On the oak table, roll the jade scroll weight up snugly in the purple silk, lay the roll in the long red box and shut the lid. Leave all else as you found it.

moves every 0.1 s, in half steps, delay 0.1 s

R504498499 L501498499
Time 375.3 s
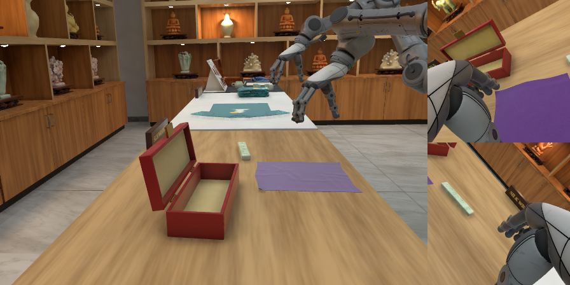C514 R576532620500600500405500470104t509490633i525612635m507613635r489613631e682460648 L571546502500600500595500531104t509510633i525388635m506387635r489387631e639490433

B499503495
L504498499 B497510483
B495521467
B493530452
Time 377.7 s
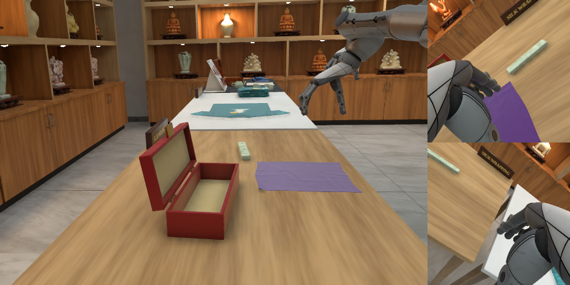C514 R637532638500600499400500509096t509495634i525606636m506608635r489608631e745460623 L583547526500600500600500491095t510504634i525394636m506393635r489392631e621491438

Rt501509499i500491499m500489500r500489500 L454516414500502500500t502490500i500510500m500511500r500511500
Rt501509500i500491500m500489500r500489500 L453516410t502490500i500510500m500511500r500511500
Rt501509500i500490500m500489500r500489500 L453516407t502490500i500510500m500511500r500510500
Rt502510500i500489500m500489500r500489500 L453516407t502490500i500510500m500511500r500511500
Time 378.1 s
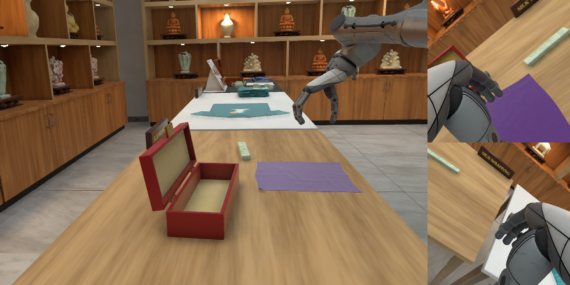C514 R637532638500600499400500509070t511507634i525594635m506594635r489594631e745460623 L573551508500600500599500490069t512492634i525407636m506407635r489406631e622494422

Rt502510500i500495500m500495500r500495500 L452516408t502490500i500510500m500511500r500511500
Rt501503500i500495500m500495500r500495500 L452516408500502500500t502490500i500510500m500511500r500511500
Rt500503500i500496500m500496500r500497500 L452516408t501491500i500511499m500511500r500511500
Rt500499500i500499500m500499500r500497500 L450514407t501491500i500506499m500505500r500505500
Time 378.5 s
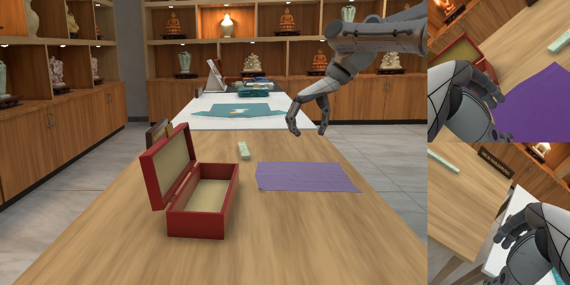C514 R637532638500600499400500509053t513516634i525585635m506585635r489585631e745460623 L562555488500600500599500489043t514480634i525419636m506421635r489420631e625499408

Rt500508499i500496499m500498499 L452516405t500498500i500506500m500504500r500504500
Rt500501500i500499500m500499500 L453516407501502501500t500497500m500502500r500502500
Rt500502500 L453516410i500501500m500501500
L454514411t501490498i500504499m500504499
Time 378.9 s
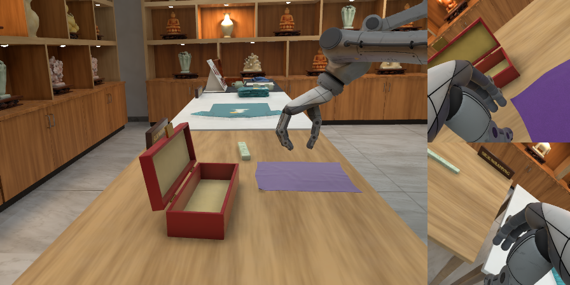C514 R637532638500600499400500509046t514520634i525582635m506582635r489583631e745460623 L552558469500600500599500488032t514474634i525427636m506426635r489426631e629504396

L460514420t500499500i500501500m500501500
L465512431t500497500i500503500m500501500
L474508450t499503501i500498500m500499500
L483504464m500499500
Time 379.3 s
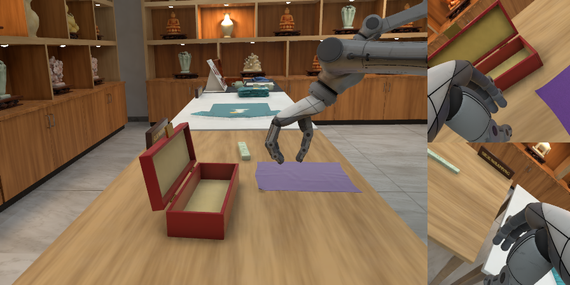C514 R637532638500600499400500509047t513519634i525582635m506582635r489583631e745460623 L543561453500600500599500488026t515470634i525429635m506428635r489426631e631508390

L492502483i500498500
L499500493
hold
hold
hold
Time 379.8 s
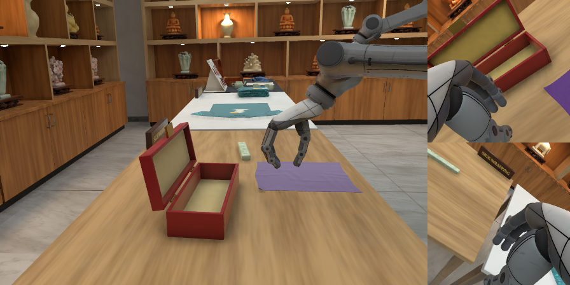C514 R637532638500600500400500509047t513519634i525582635m506582635r489583631e745460623 L541562450500600500599500488029t515472634i525427635m506427635r489426631e632509389

hold
R503496497 L504496499
R506496497
R506496497
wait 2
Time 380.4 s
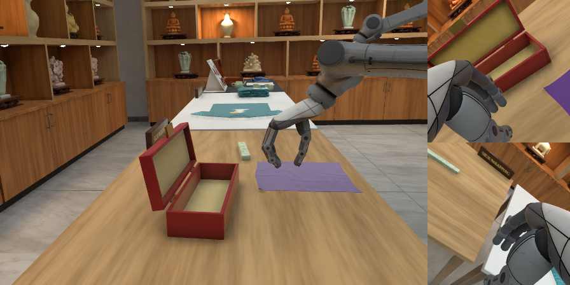C514 R637532638500600500400500509047t513519634i525582635m506582635r489583631e745460623 L541562450500600500599500488029t515472634i525427635m506427635r489426631e632509389

R501498499
R499498499
R493496498498498504500
R482492498497494511500
R470490501494492517500e492528529
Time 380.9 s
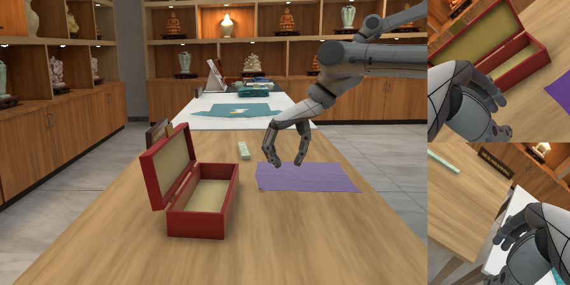C514 R636532638499600499400499509047t513519634i525582635m506582635r489583631e745461623 L541562450500600500599500488029t515472634i525427635m506427635r489426631e632509389

R459490503492490521500e488536536
R448486503491488525500e483548546
R438482504491488528500e479560553
R429480504491488534500e474568554
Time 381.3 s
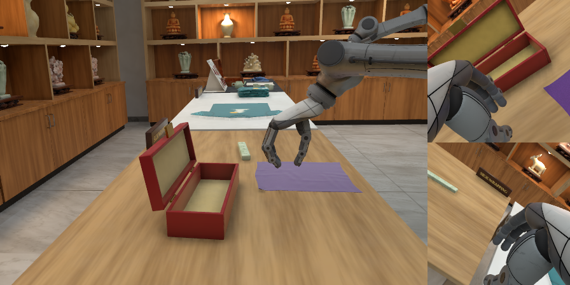C514 R627529638485599493401485502047t513519634i525582635m506582635r489583631e744468631 L541562450500600500599500488029t515472634i525427635m506427635r489426631e632509389

R419480505489488538500e466578557
R412478506489490541500e455588557
R404478506489492541500e442596555
R397482504489496541500
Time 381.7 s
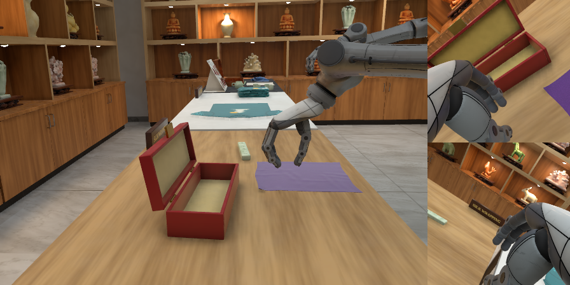C514 R609525639462591483408461495047t513519634i525582635m506582635r489583631e737484642 L541562450500600500599500488029t515472634i525427635m506427635r489426631e632509389

R388486501489498541500
R381492494489500538500e403608531
R376498483491502534500e391606518
R371502468492504529500e378598502
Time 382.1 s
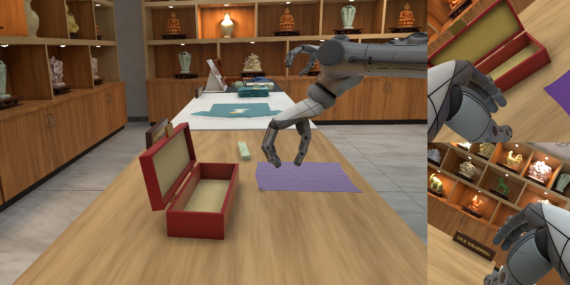C514 R581522639437574474424435498047t513519634i525582635m506582635r489583631e715510652 L541562450500600500599500488029t515472634i525427635m506427635r489426631e632509389

R367510453492506524500e373594488 L503498497
R363514428493506515500
R360512396494504508500
R361504362497502503500e345548432 Le496506504
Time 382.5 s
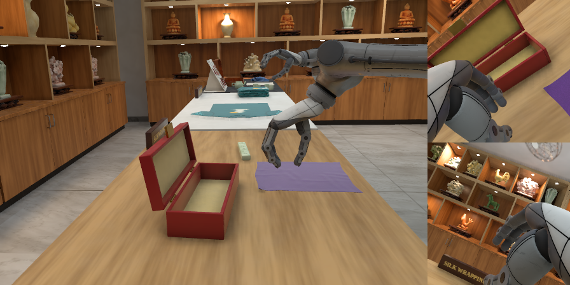C514 R555524630428564471433426503047t513519634i525582635m506582635r489583631e695522649 L541562450500600500599500488029t515472634i525427635m506427635r489426631e632509389

R377494350495504491500e355526423
R411490375486514477500e383510426 Le496500507
R444518415485520461500e410508434
R456578434499520449500e416512428
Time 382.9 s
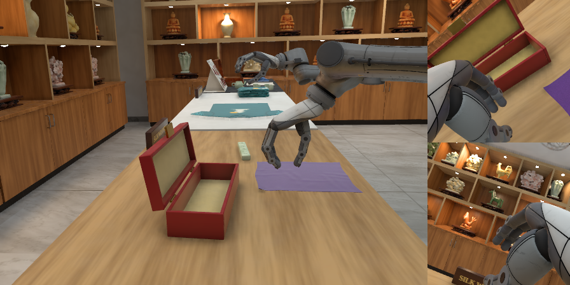C514 R529525603432567470428431511047t513519634i525582635m506582635r489583631e667527635 L541562450500600500599500488029t515472634i525427635m506427635r489426631e632509389

R459640428517510440500e409518413
R471658417528500440500e411518406
R491636409530492444500e425512406
R508598407527490453500
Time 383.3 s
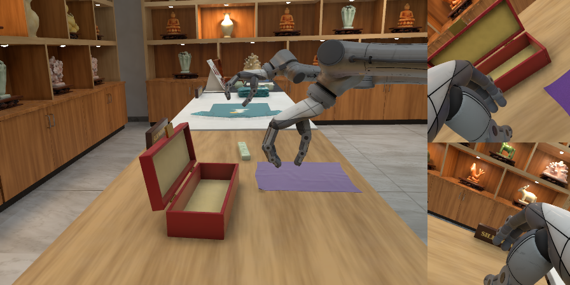C514 R522551588462590479408464513046t513519634i525582635m506582635r489583631e650530619 L541562450500600500599500488029t515472634i525427635m506427635r489426631e632508389

R514556407522490462500
R512528414519492471500
R510516427515494478500
R510510444512496483500
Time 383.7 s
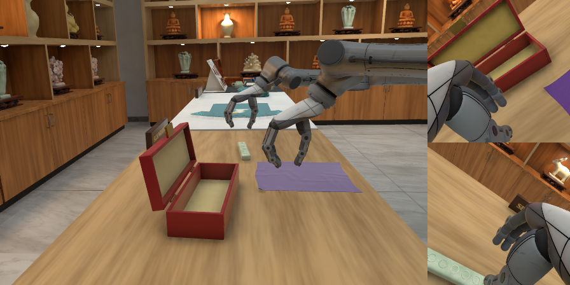C514 R524566569491599493400491502046t513519634i525582635m506582635r489583631e638529603 L542562450500600500599500488029t515472634i525427635m506427635r489426631e633508388

R509504463509498489500
R506500480506498494500
R504496493
hold
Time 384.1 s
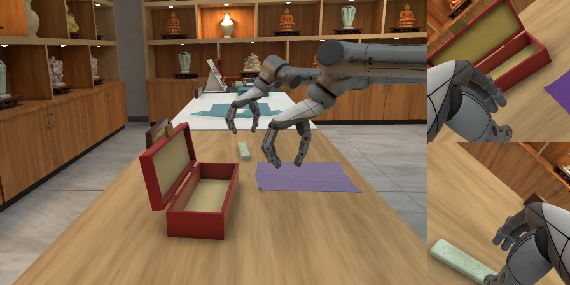C514 R526568560500600500400500499046t513519634i525582635m506582635r489583631e634527595 L541562450500600500599500488029t515472634i525427635m506427635r489426631e632508388

hold
hold
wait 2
R504500504
hold
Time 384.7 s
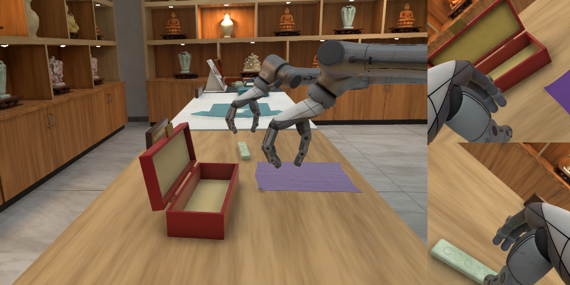C514 R526568560500600500400500499046t513519634i525582635m506582635r489583631e634527595 L541562450500600500599500488029t515472634i525427635m506427635r489426631e632508388

hold
hold
R503514500
R503532500
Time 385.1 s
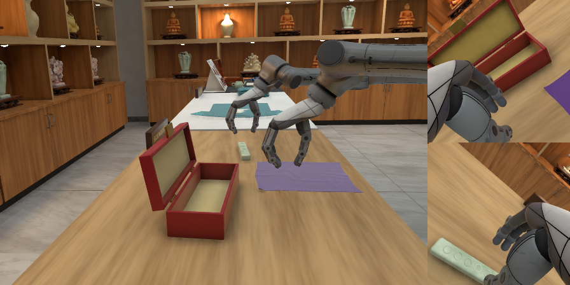C514 R526568561500600500400500499046t513519634i525582635m506582635r489583631e634527595 L541562450500600500599500488029t515472634i525427635m506427635r489426631e632508388

R503548500
R501550499
R503548500e499526490
R503542500e495520489
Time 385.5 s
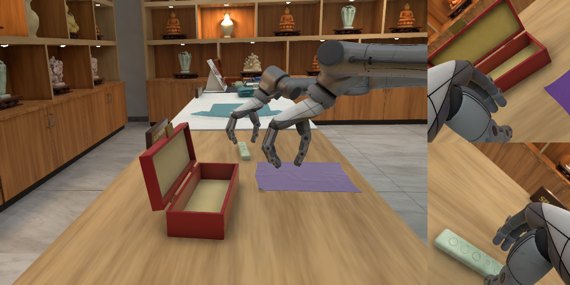C514 R526579560500600500400500499046t513519634i525582635m506582635r489583631e635532595 L541562450500600500599500488029t515472634i525427635m506427635r489426631e632508388

R504536502e496518490
R503530500
hold
R503504500
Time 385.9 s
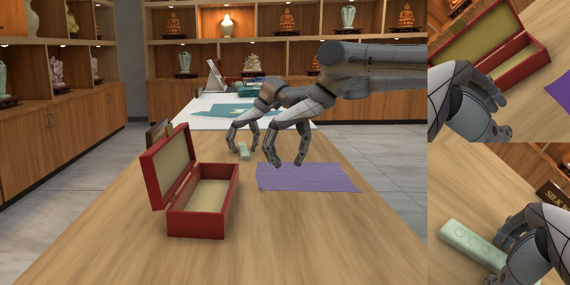C514 R526586561500600500400500499046t513519634i525582635m506582635r489583631e635536594 L541562450500600500599500488029t515472634i525427635m506427635r489426631e632508388

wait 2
Rt500503500i500497500m500496500r500496500
Rt501504500i500495500m500495500r500495500
Rm500495500r500495500
Rt501504500i500496500m500495500r500495500
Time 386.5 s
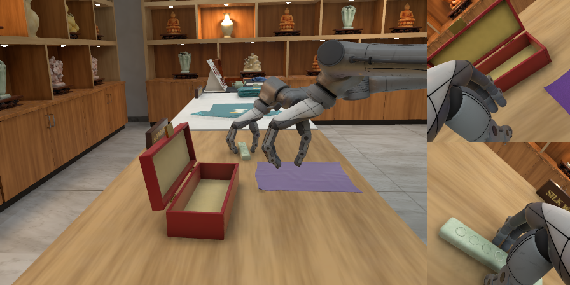C514 R526586560500600500400500499042t514521634i525580635m506579635r489580631e635536594 L541562450500600500599500488029t515472634i525427635m506427635r489426631e632508388

Rt501503500i500496500m500495500r500495500
Rt501504500i500496500m500495500r500495500
Rt501504500i500496500m500498500r500495500
Rt501504500i500496500m500500499r500495500
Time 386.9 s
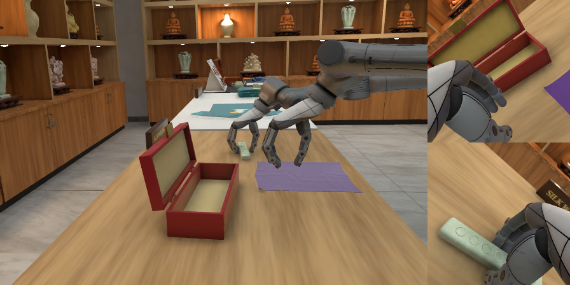C514 R526586560500600500400500499033t514525634i525575635m506574636r489574631e635536594 L541562450500600500599500488029t515472634i525427635m506427635r489426631e632508388

Rt501504500i500495500m500501500r500499500
R504498502t500501500i500501500
Rt500508498i500496498m500497499r500497499
Rt501517495i499490497m500494498
Rt502524492i498485496m500492497r500495499
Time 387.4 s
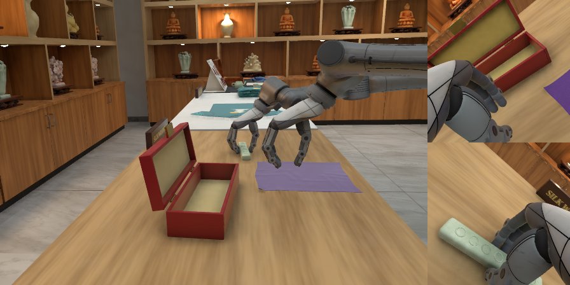C514 R526586560500600500400500499027t515529634i525572635m506573635r489572632e635536594 L541562450500600500599500488029t515472634i525427635m506427635r489426631e632508388

Rt502523493m500493498
R503486500t502523493m500493498
R503464500t502523493r500495498
R507440490t502524492
R519424474t502524492
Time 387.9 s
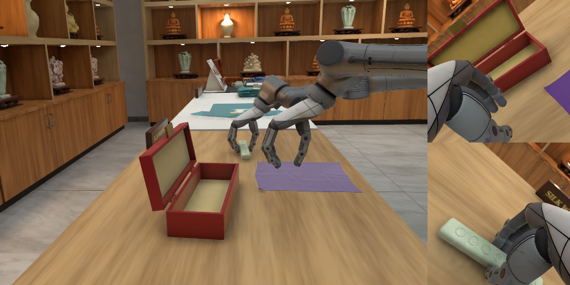C514 R526584560500600500400500499025t515530634i524571635m507571635r489571631e635535595 L541562450500600500599500488029t515472634i525427635m506427635r489426631e632508388

R531434448500502500500t502524492r500497499
R543462426500506500500t502524492
R549484412500508500500t502524492i499486496e493496484
R553494408t501523492e492502480
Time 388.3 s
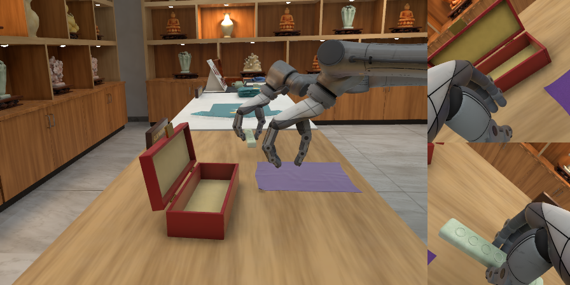C514 R531572551499600500400499501025t515530634i524571635m507571635r489571631e635530596 L541562450500600500599500488029t515472634i525427635m506427635r489426631e633508388

R552496407500504497500t501523492e487502469
R552498407500506497500t501523493e487504463
R552496407500506500500t501523493e486508459
R552496409500506500500t501524493e486508456
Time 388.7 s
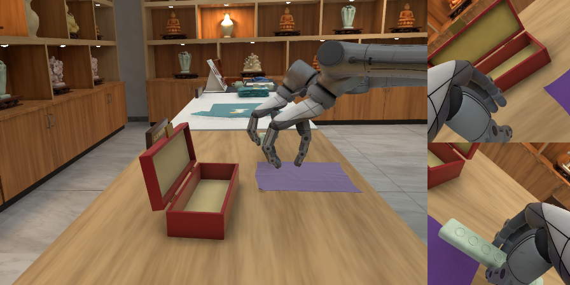C514 R542572531500600500400500506025t515530634i524571635m507571635r489571631e633531591 L541562450500600500599500488029t515472634i525427635m506427635r489426631e632509388

R553500411499506499500t501524492e483508450
R552498409499506499500t501524492e483504444
R549502415500506500500t501524492e485506443
R542514428t501524492e489510450
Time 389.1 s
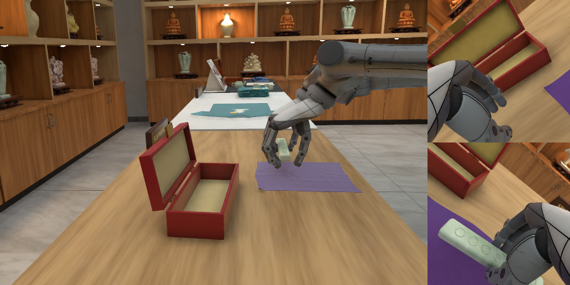C514 R552572512500600500401500510025t515530634i524571635m507571635r489571631e630532582 L541562450500600500599500488029t515472634i525427635m506427635r489426631e632508388

R528526451t501524492e494520464
R513532479t501524492e498522480
R507528499t501524492e502518496
R503510503t501524492
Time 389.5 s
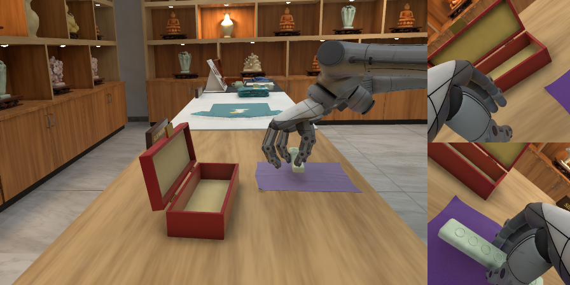C514 R558578500500600500401500512025t515530634i524571635m507571635r489571631e629535575 L541562449500600500599500488029t515472634i525427635m506427635r489426631e632508389

Rt501524492
Rt501524492
Rt501524492
R501504501t501524492
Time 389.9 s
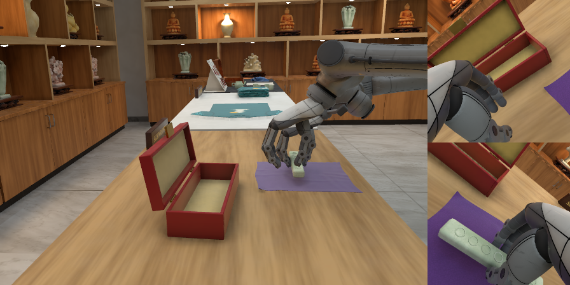C514 R558580500500600500401500512025t515530634i524571635m507571635r489571631e629536576 L541562450500600500599500488029t515472634i525427635m506427635r489426631e632508388

R501516501t501524492
R501526501t501524492
R504526502t500524492
R504518502t500524492
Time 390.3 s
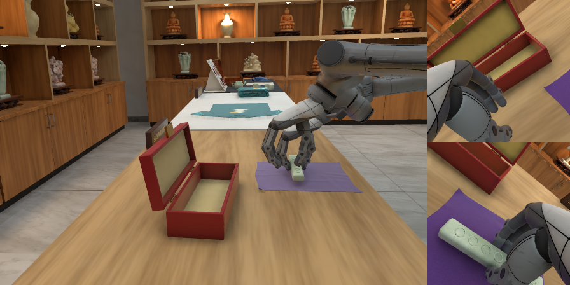C514 R558583500500600500401500512025t515530634i524571635m507571635r489571631e629538575 L541562450500600500599500488029t515472634i525427635m506427635r489426631e632508388

Rt500524492
Rt500524492
Rt500524492
Rt500524492
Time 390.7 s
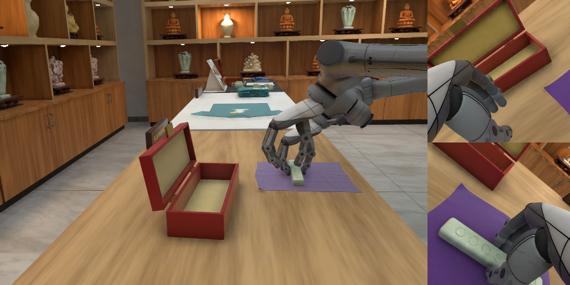C514 R558586500500600500401500512025t515530634i525571635m507571635r489571631e630540575 L541562450500600500599500488029t515472634i525427635m506427635r489426631e632508388

R501498501t500512497i500493498m500497499r500498500
Rt500499500i500499500m500499500r500499500
Ri500501500m500501500r500501500
hold
Rt500501500i500501500m500502500r500502500
Rt500500499i500501500r500502500
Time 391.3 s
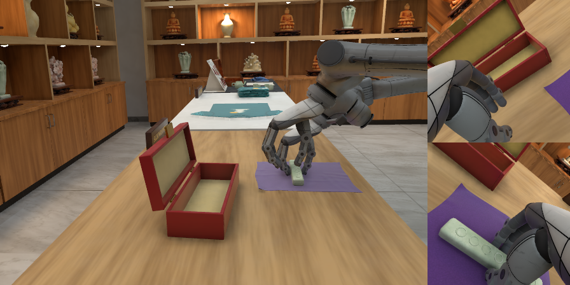C514 R558586500500600500401500512029t515527634i525573635m507573635r489572631e629540575 L541562450500600500599500488029t515472634i525427635m506427635r489426631e632508388

Rt499496500i500505500m500505500r500505500
Rt499493500i500507500m500507500r500507500
Rr500506500
Rt499497500
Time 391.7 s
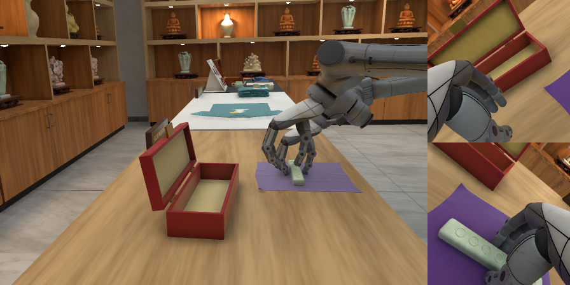C514 R558586500500600500401500512040t514522634i525578636m507579635r489578631e629540575 L541562450500600500599500488029t515472634i525427635m506427635r489426631e632508388

hold
hold
R503486503 L501498510
R503464503 L498502524
R500444506 L493506542
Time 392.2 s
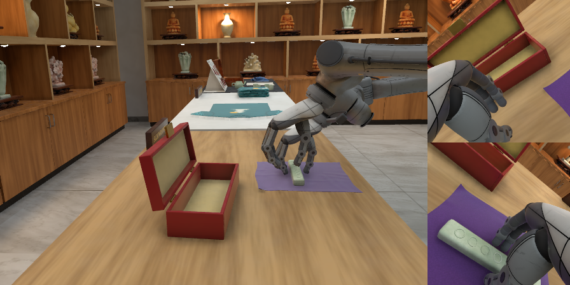C514 R558584500500600500401500512043t514521634i525580636m507580635r489580631e629540575 L541562451500600500599500488029t515472634i525427635m506427635r489426631e632508389

R495436513e494462500 L489508558
R482446531e500462514 L485510569
R466468557 L484512576
R454486577 L485516577
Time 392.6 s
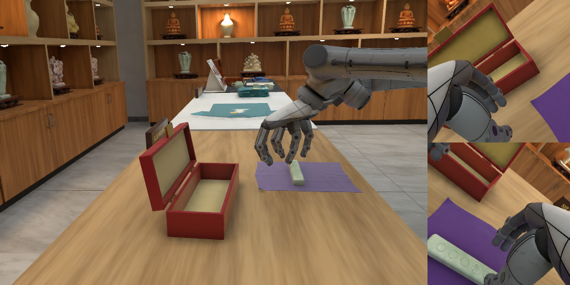C514 R555573505500600500401500512043t514521634i525580636m507580635r489580631e629532577 L538565463500600500599500488029t515472634i525427635m506427635r489426631e627509397

R447494586 L485522575
R448498582 L490532556
R454504577 L495540535
R467514556 L501540516
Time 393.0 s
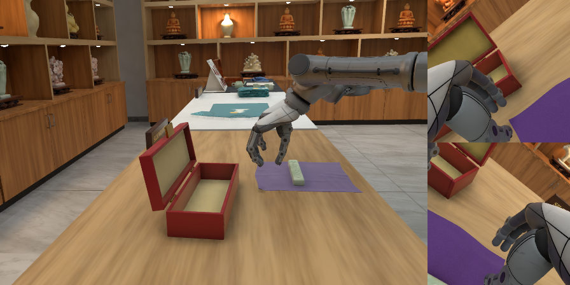C514 R544573522500600500401500512043t514521634i525580636m507580635r489580631e631531584 L535571477500600500599500488029t515472634i525427635m506427635r489426631e621512410

R482524531 L501532504
R495522510 L504520502
R500512503 L503510500
hold
